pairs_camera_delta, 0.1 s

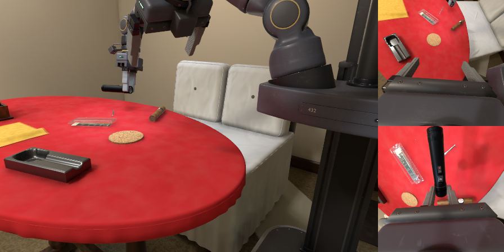R -226 -140 936, -8 99 9, 34 -6 94, 28. L -49 -139 474, -27 49 83, 85 -28 44, 110. Camera 267, 2 -95 -32

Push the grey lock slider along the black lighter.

R: position x=+28 y=+1 z=-45 rotation rx=-1.2 ry=-5.6 rz=-2.2 grip=-27 | L: position x=+0 y=+0 z=+0
